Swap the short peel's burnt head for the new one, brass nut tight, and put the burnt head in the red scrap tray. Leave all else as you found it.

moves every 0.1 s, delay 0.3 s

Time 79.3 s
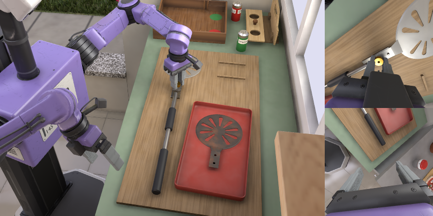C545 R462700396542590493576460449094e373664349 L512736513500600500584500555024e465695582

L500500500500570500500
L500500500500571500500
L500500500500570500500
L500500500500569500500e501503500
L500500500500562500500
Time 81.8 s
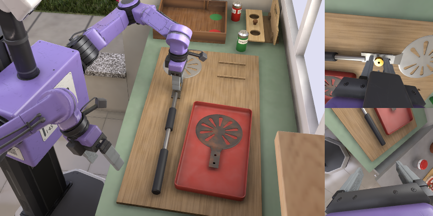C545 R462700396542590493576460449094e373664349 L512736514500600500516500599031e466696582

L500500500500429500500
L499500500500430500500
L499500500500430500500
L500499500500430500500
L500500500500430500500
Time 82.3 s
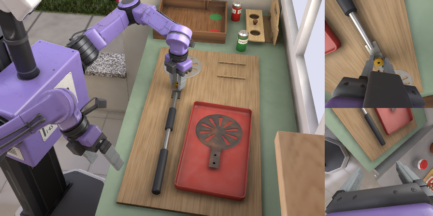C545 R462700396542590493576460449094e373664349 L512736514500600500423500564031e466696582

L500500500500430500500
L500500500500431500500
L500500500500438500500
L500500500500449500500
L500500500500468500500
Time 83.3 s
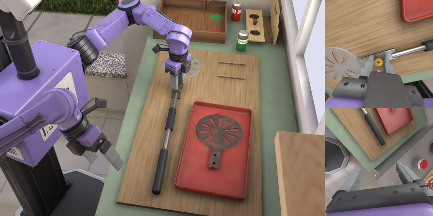C545 R462700396542590493576460449094e373664349 L512736514500600500439500420031e466696582

L500499500500531500500
L500500500500549500500
L500500500500560500500
L499500500500567500500
L499500500500570500500
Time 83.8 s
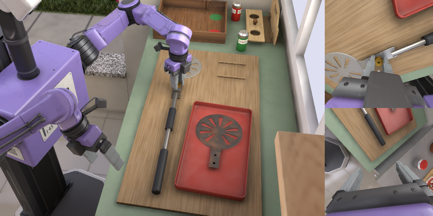C545 R462700396542590493576460449094e373664349 L512736514500600500425500434024e466696582

L499500499500571500500
L500499499500571500500
L500500499500570500500e502502499
L500500500500570500500
L500500500500570500500
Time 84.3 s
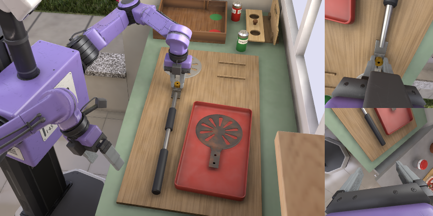C545 R462700396542590493576460449094e373664349 L512736514500600500404500527024e466696582

L499500500500571500500
L499500500500571500500
L499499500500570500500
L500499500500570500500
L500500500500570500500
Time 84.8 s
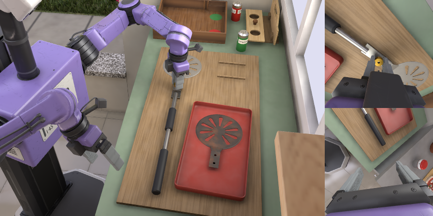C545 R462700396542590493576460449094e373664349 L512736513500600500474500597024e466696582

L500500500500571500500
L500500500500571500500
L500500500500570500500
L500500500500570500500
L500500501500570500500
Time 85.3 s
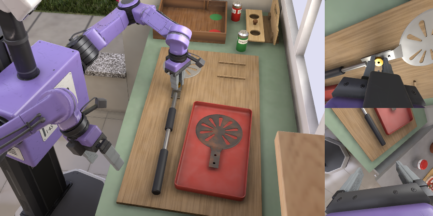C545 R462700396542590493576460449094e373664349 L512737513500600500570500571024e466696582

L500500501500571500500
L500500501500571500500
L500500500500570500500
L500500500500570500500
L500499500500569500500
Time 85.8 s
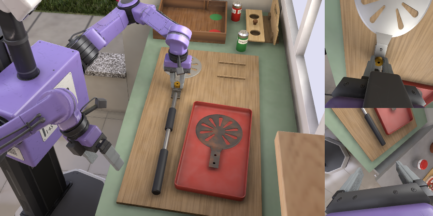C545 R462700396542590493576460449094e373664349 L512737513500600500597500475024e465695582

L500499500500562500500
L500500500500549500510
L500500500500518500507
L500499500500486500500
L500499500500457500500
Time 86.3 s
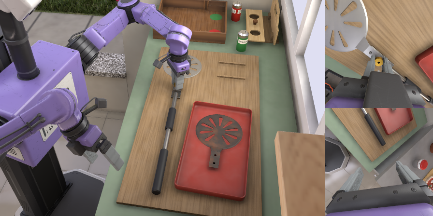C545 R462700396542590493576460449094e373664349 L512737514500600500533500405024e465694582

L500500500500441500500
L500501500500433500500
L500500500500430500500
L500500500500429500500
L500499500500429500500
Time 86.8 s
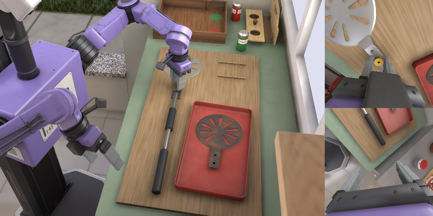C545 R462700396542590493576460449094e373664349 L512736514500600500564500423031e465694582

L500500500500430500500
L500500500500430500500
L499500500500430500500
L500500500500429500500e501506501
L500500500500429500500
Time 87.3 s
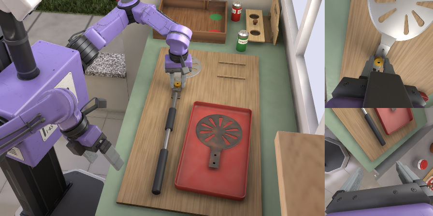C545 R462700396542590493576460449094e373664349 L512737514500600500597500526031e465695582

L500500500500430500500
L500500500500430500500
L500500500500430500500
L500500500500430500500
L500500500501430500500
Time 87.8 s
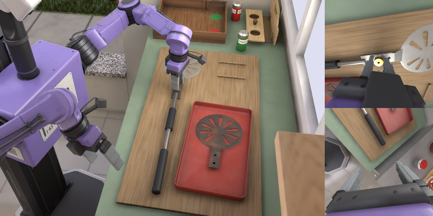C545 R462700396542590493576460449094e373664349 L512736514500600500536500593031e466696582

L500500500501430500500
L499500500500429500500
L500500500500429500500
L500500500500429500500
L500500500500430500500
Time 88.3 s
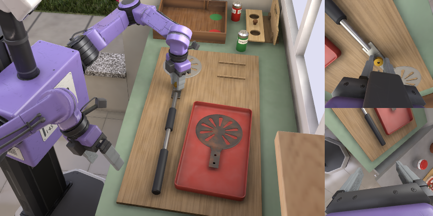C545 R462700396542590493576460449094e373664349 L512737514500600500438500579031e466696582

L500500500500430500500
L500500500500430500500
L500499500500431500500
L500499500500438500500
L500500500500449500500
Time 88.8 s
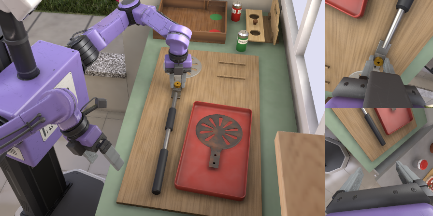C545 R462700396542590493576460449094e373664349 L512737514500600500401500486031e466697582

L499500500500468500500
L500500500500484500500
hold
L500500500
hold
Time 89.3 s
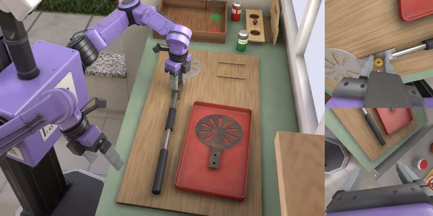C545 R462700396542590493576460449094e373664349 L512737514500600500438500422031e466697582

L499500500500503500469
L500500500500515500500
L500500500500530500500
L500500500500548500500
L500500500500560500500
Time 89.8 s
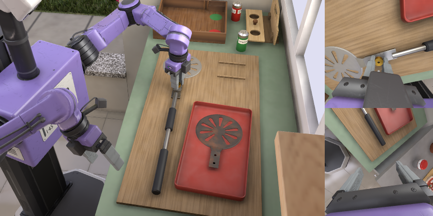C545 R462700396542590493576460449094e373664349 L512737514500600500438500421023e466697582

L500500500500567500500
L500500500500570500500
L500500500500570500500
L500500500500570500500
L499500500500570500500
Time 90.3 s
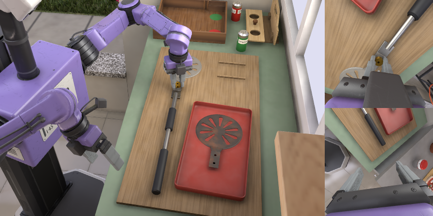C545 R462700396542590493576460449094e373664349 L512737514500600500401500485022e466696582

L499500500500571500500
L499500500500571500500
L500500500500571500500
L500500500500570500500
L500500500500570500500
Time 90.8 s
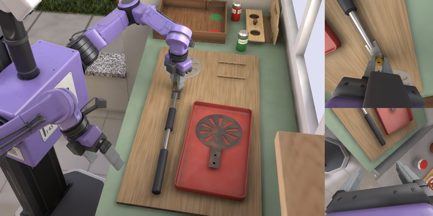C545 R462700396542590493576460449094e373664349 L512737514500600500438500578022e465696582

L500500500500570500500
L500500500500570500500
L500500500500571500500
L500500500500571500500
L500500500500571500500
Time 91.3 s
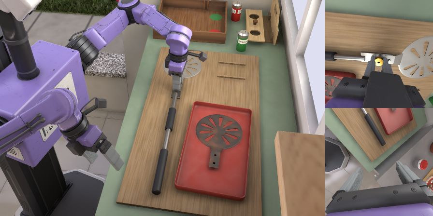C545 R462700396542590493576460449094e373664349 L512737514500600500536500593022e465695582

L500500500500570500500e501503500
L500500500500570500500
L500500500500570500500
L500500500500570500500
L500500500500570500500
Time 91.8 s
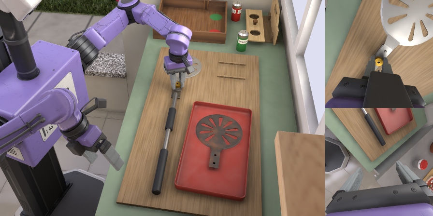C545 R462700396542590493576460449094e373664349 L512737513500600500599500516022e465695582

L500500500500571500500
L500500500500569500500
L500500500500562500500
L500500500500549500510
L500500500500518500509
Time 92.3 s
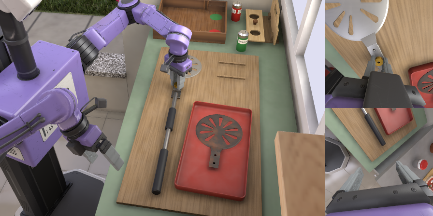C545 R462700396542590493576460449094e373664349 L512737514500600500564500423022e466695582

L500500500500486500500
L500500500500457500500
L500500500500441500500
L500500500500433500500
L500500500500430500500
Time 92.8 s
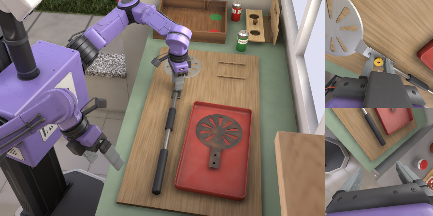C545 R462700396542590493576460449094e373664349 L512737514500600500532500405031e465695582

L500500500500429500500
L500500500500429500500
L500500500500430500500
L500500500500430500500
L500499500500430500500
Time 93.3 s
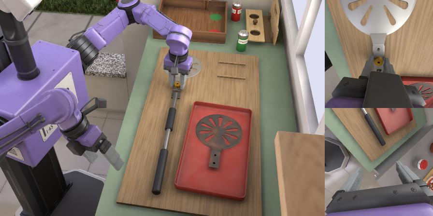C545 R462700396542590493576460449094e373664349 L512737513500600500599500485031e466695582

L500499500500430500500
L500500500500430500500
L499500500500429500500
L499500500501429500500
L500500500501429500500
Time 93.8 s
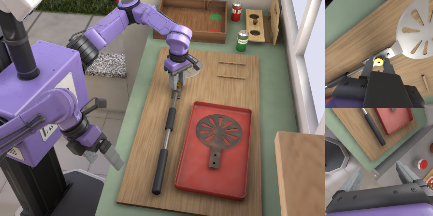C545 R462700396542590493576460449094e373664349 L512737513500600500571500570031e466695582

L500500500501430500500
L500500500500430500500
L500500500500430500500
L500500500500430500500
L500500500501430500500
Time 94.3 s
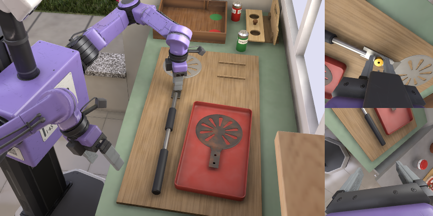C545 R462700396542590493576460449094e373664349 L512737514500600500475500597031e466695582

L500500500501430500500
L500500500500429500500
L500500500500429500500
L500500500500429500500
L500500500500431500500
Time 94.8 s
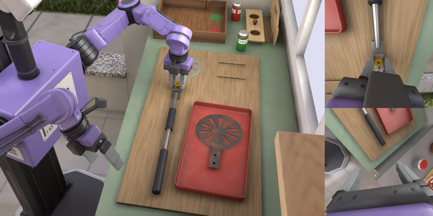C545 R462700396542590493576460449094e373664349 L512737514500600500404500528031e466696582

L500500500500439500500
L500500500500450500500
L499500500500468500500
L500500500500484500500
hold
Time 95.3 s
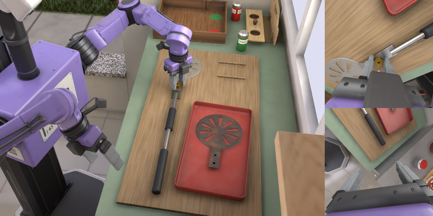C545 R462700396542590493576460449094e373664349 L512737514500600500424500435031e466696582

hold
hold
L499499500500514500469
L499499500500530500500
L500499500500549500500
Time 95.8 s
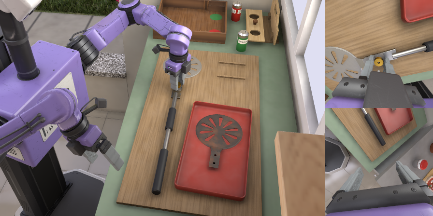C545 R462700396542590493576460449094e373664349 L512737514500600500439500420031e466696582

L500499500500561500500
L500500500500568500500
L500500500500570500500
L500499500500570500500e501503501
L500499500500570500500
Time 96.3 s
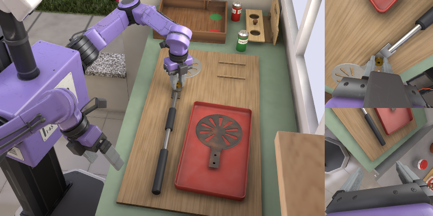C545 R462700396542590493576460449094e373664349 L512737514500600500403500476023e466696582

L500500500500570500500
L500500500500571500500
L500500500500571500500
L500500500500571500500
L500500500500570500500
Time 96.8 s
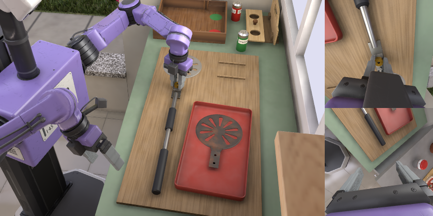C545 R462700396542590493576460449094e373664349 L512737514500600500423500563023e466696582

L499499500500570500500
L499500500500570500500
L499500500500570500500
L500499500500570500500
L500500500500571500500
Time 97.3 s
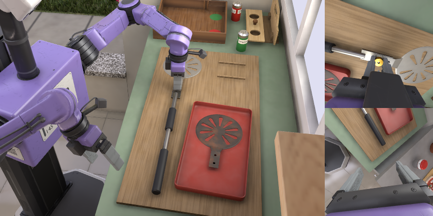C545 R462700396542590493576460449094e373664349 L512737514500600500516500599023e466696582

L500499500500571500500
L500499500500571500500
L500499500500570500500
L500500500500570500500
L500500500500570501500
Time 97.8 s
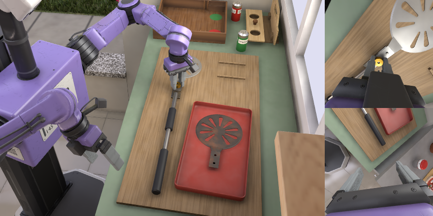C545 R462700396542590493576460449094e373664349 L512737514500600500593500536023e466696582

L500500500500571501500
L500499500500571500500
L499500500500569500500
L499500500500561500500
L499500500500548500510
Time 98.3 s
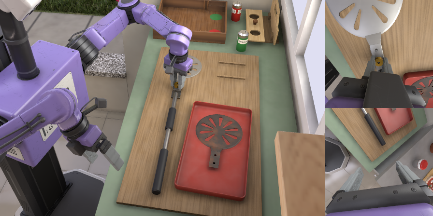C545 R462700396542590493576460449094e373664349 L512737514500600500579500438023e465695582

L500499500500518501508
L500499500500487500500
L500500500500457500500
L500500500500441500500
L500500500500433500500
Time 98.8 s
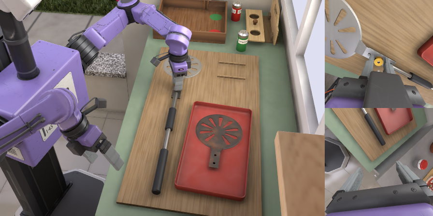C545 R462700396542590493576460449094e373664349 L512737514500600500522500402031e465695583

L500500500500431500500
L500500500500430500500
L500500500500430500500
L500500500500430500500
L500500500500430500500
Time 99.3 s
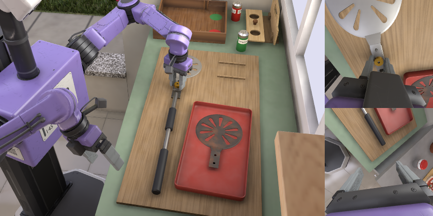C545 R462700396542590493576460449094e373664349 L512737514500600500589500455031e465695582

L500500500500430500500
L500500500500430500500
L500500500500430500500
L500500500500430500500e501504500
L500500500500430500500
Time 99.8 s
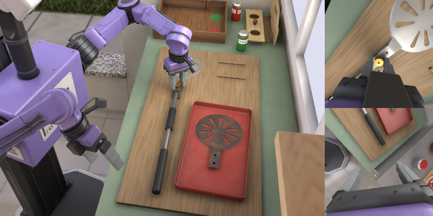C545 R462700396542590493576460449094e373664349 L512737514500600500579500562031e465695582

L500500500500430500500
L500500500500430500500
L499500500500430500500
L499500500501430500500
L500499500501430500500
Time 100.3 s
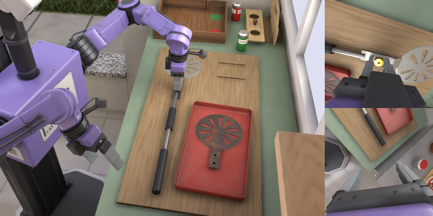C545 R462700396542590493576460449094e373664349 L512737514500600500497500600031e465696582

L500499500500430500500
L500500499500430500500
L500500500500430500500
L500500500500430500500
L500500500500430500500
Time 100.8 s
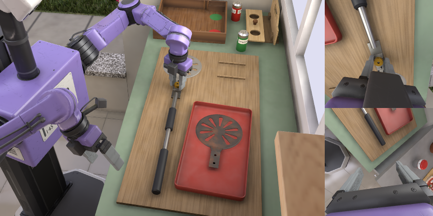C545 R462700396542590493576460449094e373664349 L512737514500600500413500549031e466696582

L500500500500431500500
L500500500500438500500
L500500500500451500469
L500500500500482500500
L499500500500514500500
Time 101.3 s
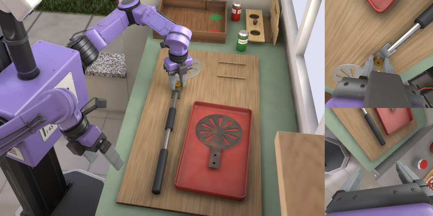C545 R462700396542590493576460449094e373664349 L512737514500600500413500450031e466696582

L499500500500544500500
L499500500500560500500
L500500500500568501500
L500500500500569501500
L500500500500570500500
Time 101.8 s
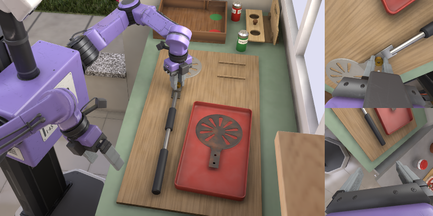C545 R462700396542590493576460449094e373664349 L512737514500600500413501450024e466696582

L500500500500570500500
L500500500500571500500
L500500500500570500500
L500500500500570500500
L500500500500570500500
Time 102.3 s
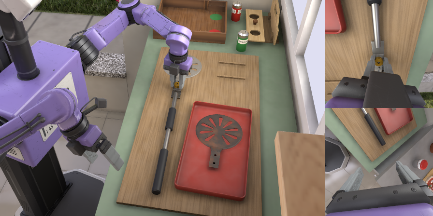C545 R462700396542590493576460449094e373664349 L512737514500600500412500548024e466696582

L500500500500571500500
L500500500500569500500e501502500
L500500500500562500500
L500500500500551500500
L500500500500533500500
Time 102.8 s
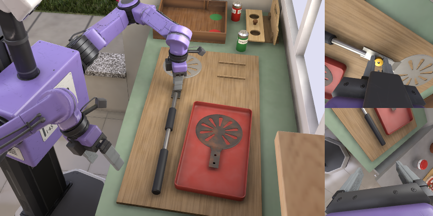C545 R462700396542590493576460449094e373664349 L512737514500600500497500600024e465695582

hold
hold
hold
hold
L500500500500514500500
